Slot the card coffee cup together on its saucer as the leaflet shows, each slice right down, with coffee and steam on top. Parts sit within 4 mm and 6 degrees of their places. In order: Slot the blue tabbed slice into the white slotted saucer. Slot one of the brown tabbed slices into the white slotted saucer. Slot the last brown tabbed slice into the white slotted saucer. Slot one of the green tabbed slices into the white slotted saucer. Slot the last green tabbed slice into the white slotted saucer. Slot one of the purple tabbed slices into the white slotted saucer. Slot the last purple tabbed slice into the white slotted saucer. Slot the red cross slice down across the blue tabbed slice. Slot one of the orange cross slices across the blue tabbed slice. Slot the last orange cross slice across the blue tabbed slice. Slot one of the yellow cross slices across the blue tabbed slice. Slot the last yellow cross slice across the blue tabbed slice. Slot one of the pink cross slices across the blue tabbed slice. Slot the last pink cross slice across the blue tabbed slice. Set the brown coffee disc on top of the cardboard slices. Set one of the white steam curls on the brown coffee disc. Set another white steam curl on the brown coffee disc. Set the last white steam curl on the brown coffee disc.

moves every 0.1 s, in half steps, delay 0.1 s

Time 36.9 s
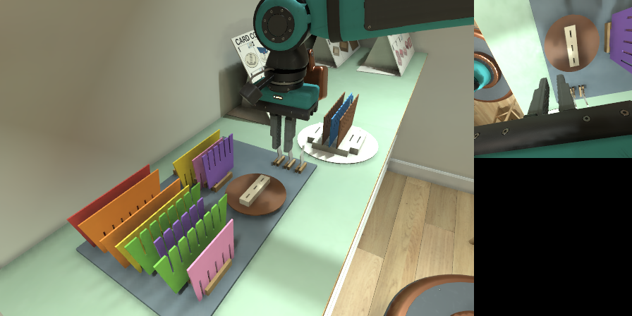C535 R512577365501600501417500555014

R396502384
R397502386
R397500386
R396502387
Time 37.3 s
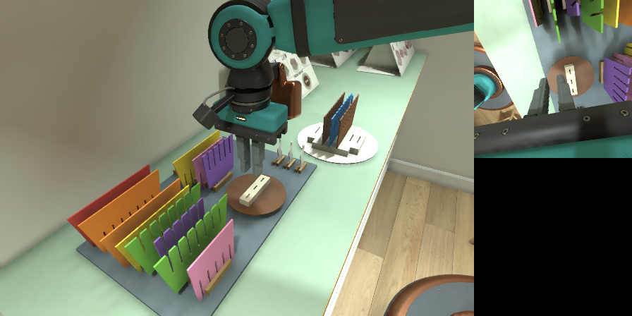C535 R497577348501600501417500555014

R395500385
R403502394498502501500
R417502409
R441500434
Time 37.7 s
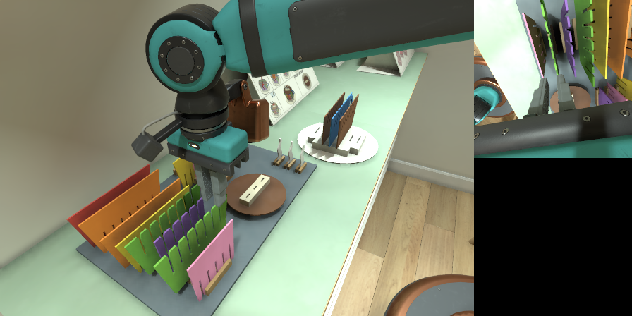C535 R482577332501600501417500556014

R464500461
R485498481
hold
hold
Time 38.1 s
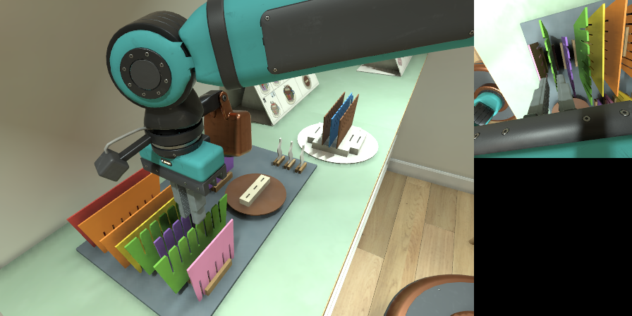C535 R477578327501600500417500556014

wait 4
R502498503
hold
hold
hold
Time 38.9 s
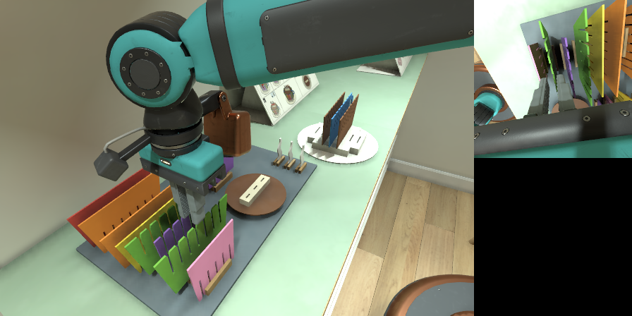C535 R477578327500600500417500556014

hold
R503512501
R504528502
R504542502
R501546502
R503546501
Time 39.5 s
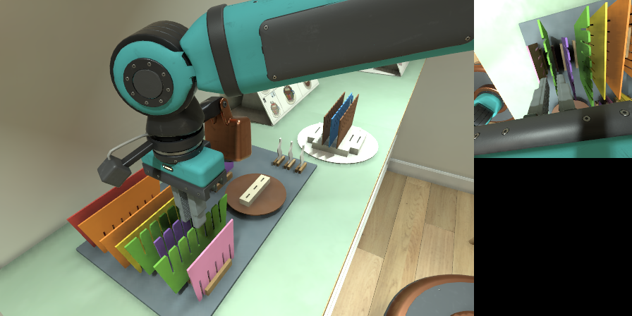C535 R477582327500600500417500556014

R503540501
R503528501
hold
hold
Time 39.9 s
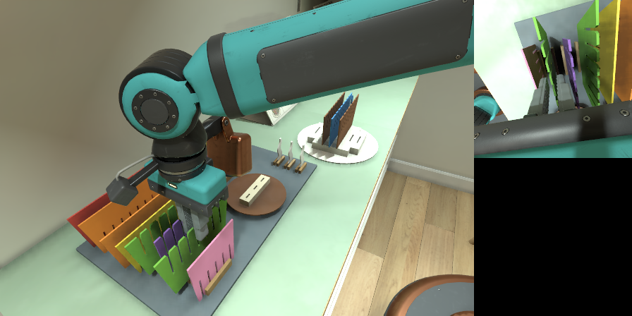C535 R477588327500600500417500556014

R503500501500500500486
R503498501
hold
hold
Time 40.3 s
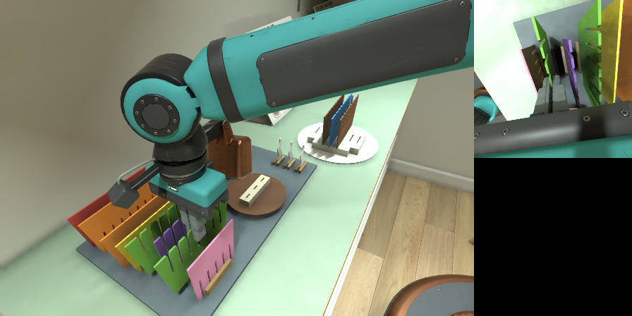C535 R477589327500600500417500556002

R502492499
R502470499
R502440499
R503400501
R504370502
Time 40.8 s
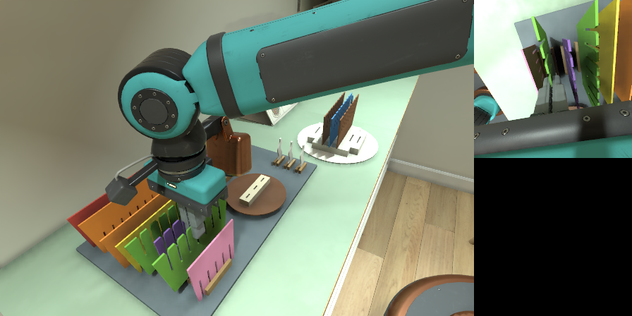C535 R477584327501600500417500556002

R504352507
R512352514
R532374541
R557404573
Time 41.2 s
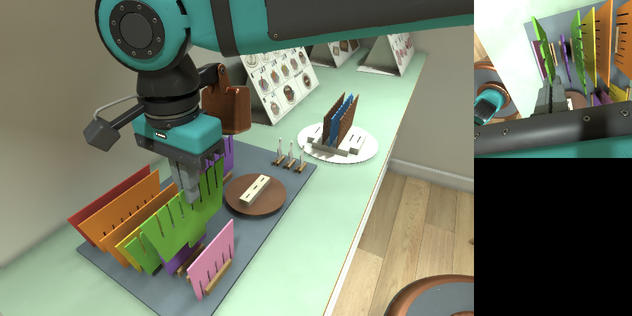C535 R478563328500600500417500556002

R578440601
R590466618
R594486625
R595494626
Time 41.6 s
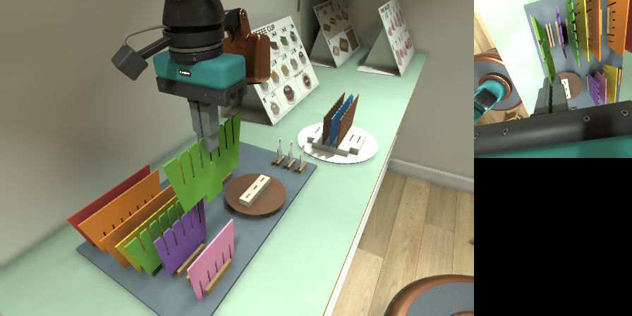C535 R488553343500600499417501556002

R597498625503498501500
R597498625
R596498626
R597498628
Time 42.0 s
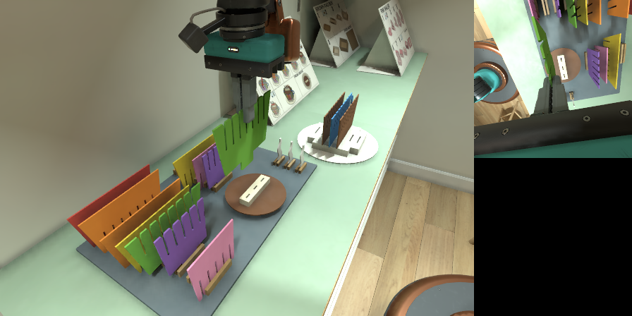C535 R502553362500600499417500555002

R598500627
R598500627
R597500625
R597498625
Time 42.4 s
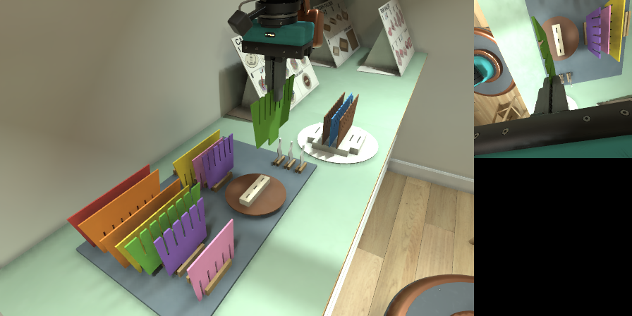C535 R517553381499600500417500555002

R598498627
R597498628
R597500628
R595500626
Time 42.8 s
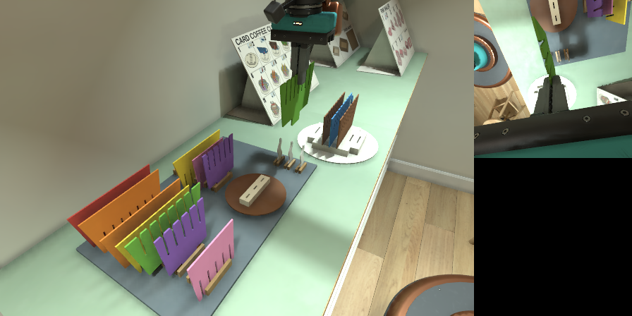C535 R531553400499600500417500555002

R597500625502498499500
R597500625
R596502624
R591506617
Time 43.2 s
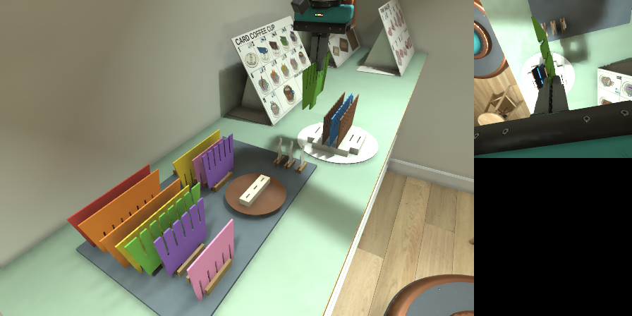C535 R545553419499600500416500555002

R577520600
R562530577
R539528549
R521518525
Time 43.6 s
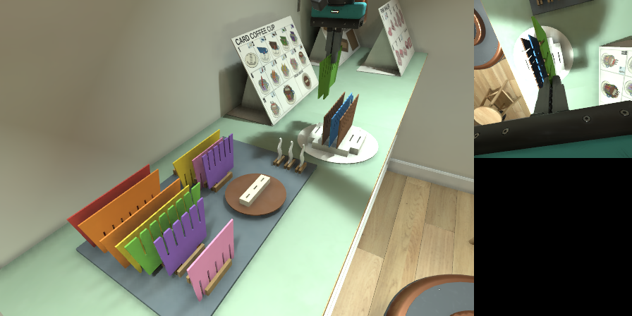C535 R557556435499600500416500554002

hold
hold
hold
hold
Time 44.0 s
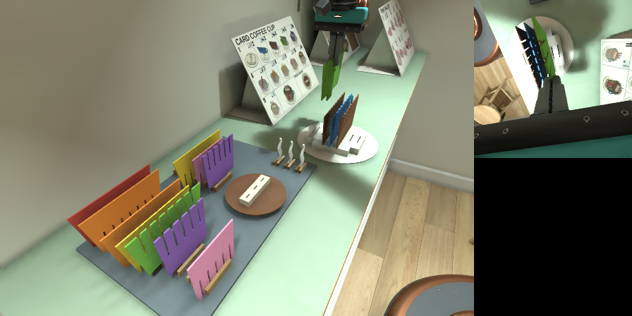C535 R558558437500600500416500555002

hold
hold
R499498496
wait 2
R502532496
R502568496
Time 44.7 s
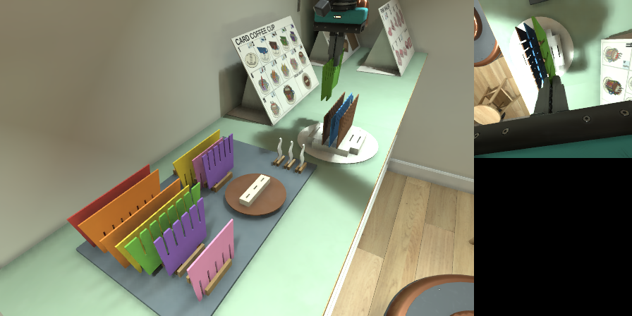C535 R558558437500600500416500554002

R502600496
R501612497
R501602497
R501588497
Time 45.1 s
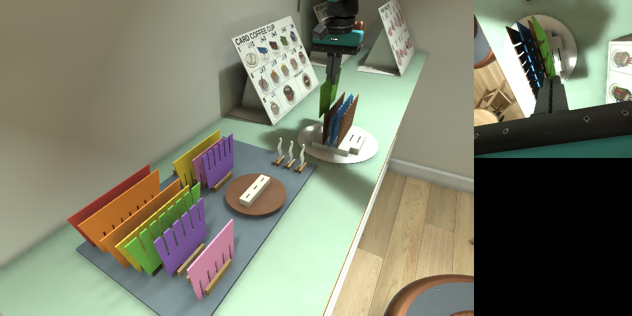C535 R558574437500600500416500554002

R503564498
R503544498
R503532498
R501528497
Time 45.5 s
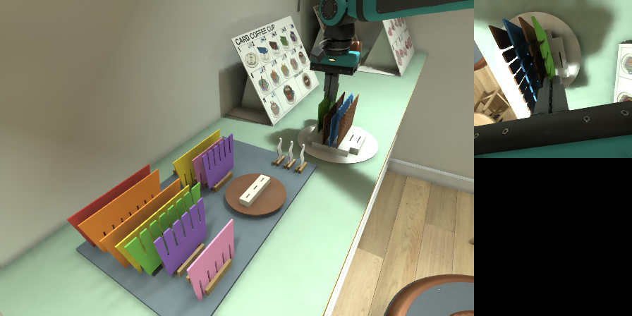C535 R558584437500600500416500554002

R501530497
R501532497
R501524497
hold
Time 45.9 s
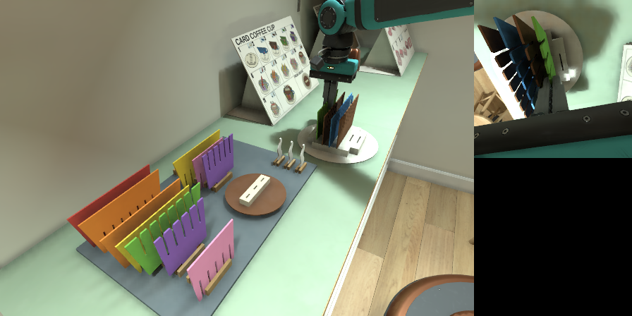C535 R558589437500600500416500554002

hold
hold
hold
R502498499500500500514
R502498499500500500508
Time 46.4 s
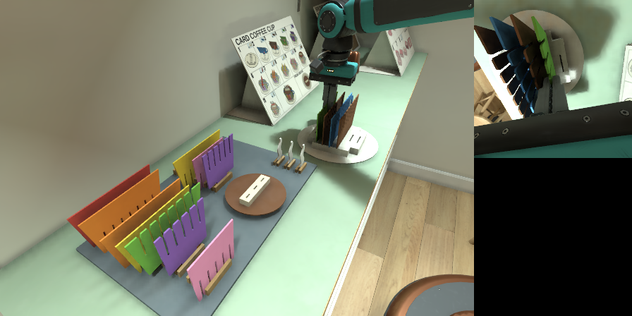C535 R558589436500600500416500554002

hold
hold
R501486497
R501464497
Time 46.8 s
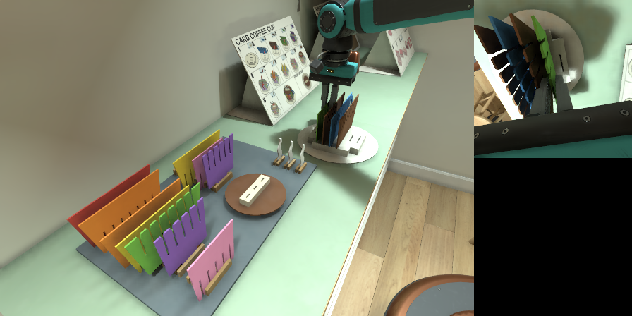C535 R558589437500600500416500554010

R496438491
R488418482
R467422460
R440444434
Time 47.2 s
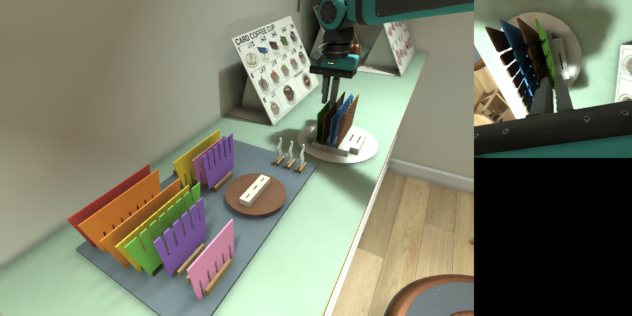C535 R557581435500600500416500554010

R418470410
R402488394
R398496387500500500504
R397498386
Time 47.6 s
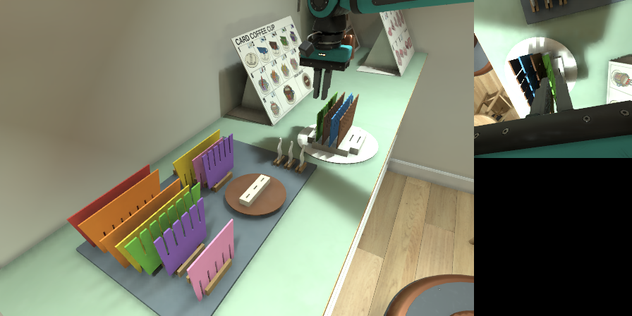C535 R545576423500600501416500555010

R397498386498502501500
R396500384
R395500384
R395500385
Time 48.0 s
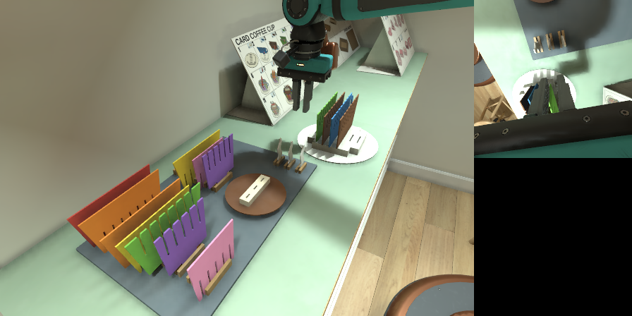C535 R530576406501600501417500555014

R395500385
R395500385
R395500385
R396502384
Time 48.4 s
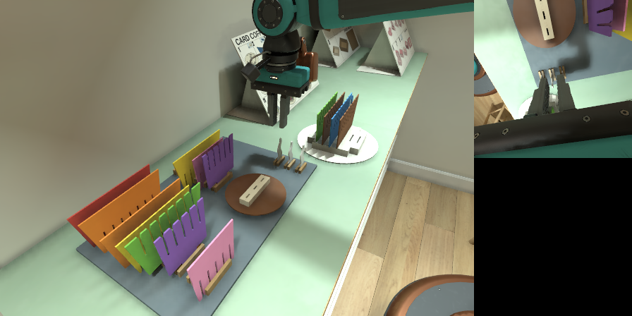C535 R513576389500600501417500555014

R395502385
R395500385
R396500387
R396500387
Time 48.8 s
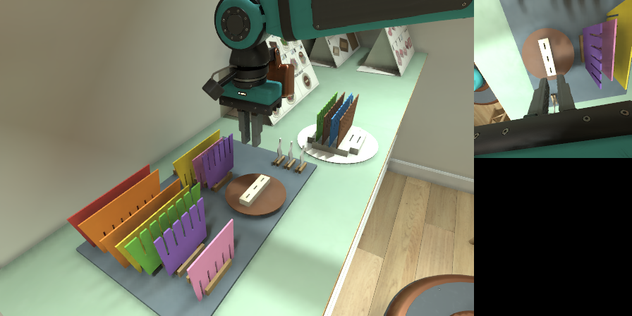C535 R497577372500600501417500555014

R396500387498502501500
R395502385
R395502385
R396502385
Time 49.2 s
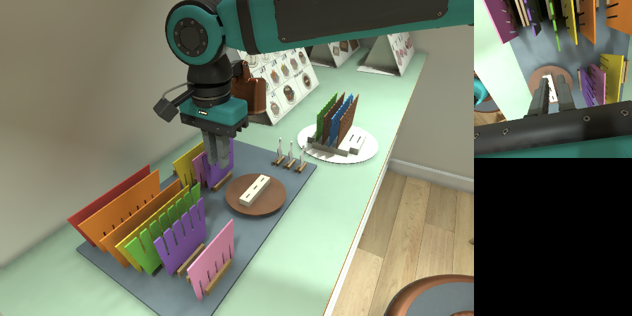C535 R482577355500600500417500556014

R405502395
R418500411
R441500434
R464500461
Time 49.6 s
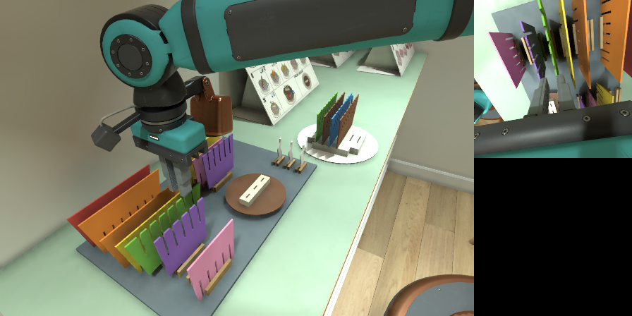C535 R467577339501600500417500556014

R485498481
hold
hold
hold
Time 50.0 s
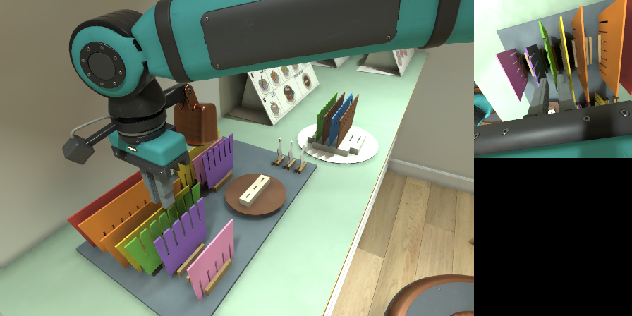C535 R464578335500600500417500556014

hold
hold
hold
R502498503
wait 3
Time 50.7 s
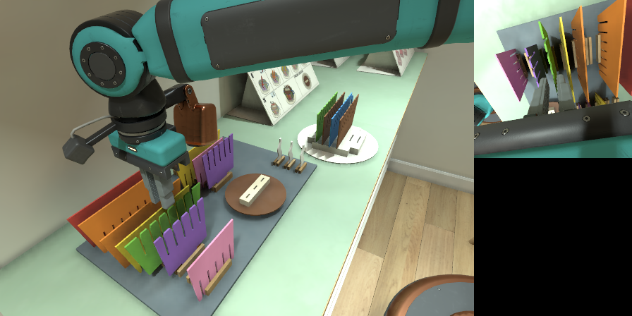C535 R464578336500600500417500556014

R503496501
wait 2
R503512501
R504528502
R504542502
R504548502
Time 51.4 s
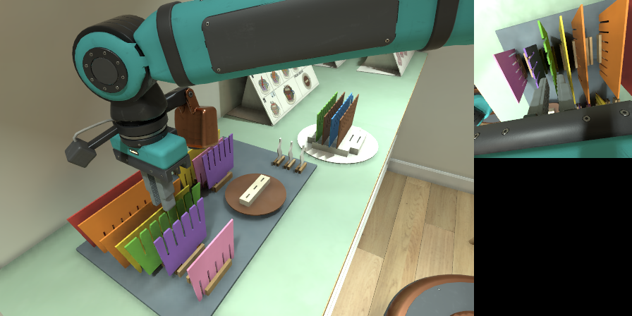C535 R464581336500600500417500556014

R503544501
R503540501
R503528501
hold
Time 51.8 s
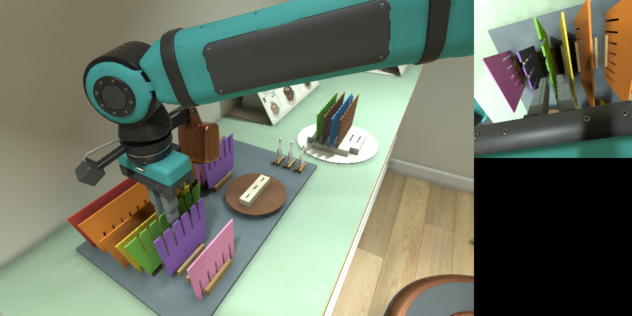C535 R464588336500600500417500556014

hold
R502500499500500500486
hold
hold
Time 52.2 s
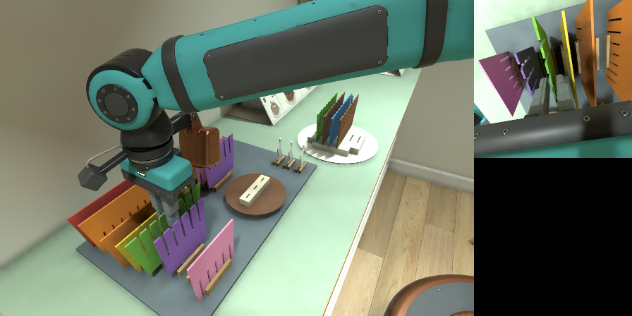C535 R464589336500600500417500556003

hold
R503492501
R503470501
R503442501
R503404501
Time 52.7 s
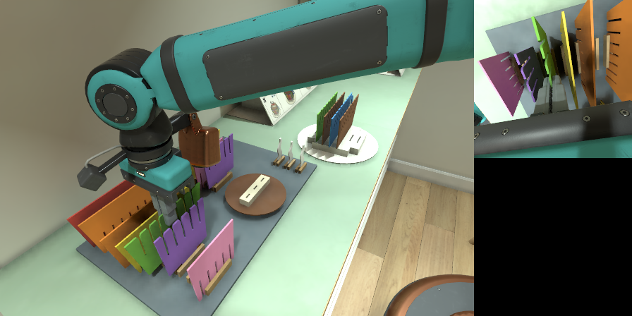C535 R464587336500600500417500556002

R503376501
R504356502
R511354509
R536372529
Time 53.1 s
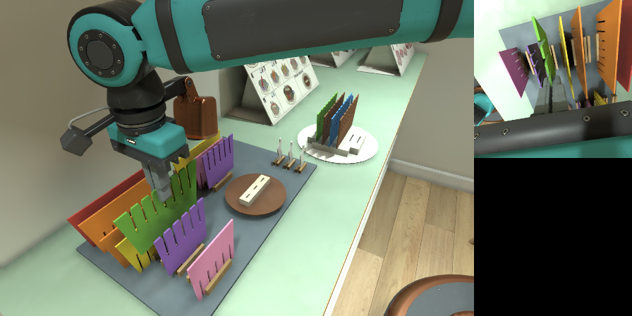C535 R464569336500600500417500556002

R566398552
R594434574
R611462586
R619484594
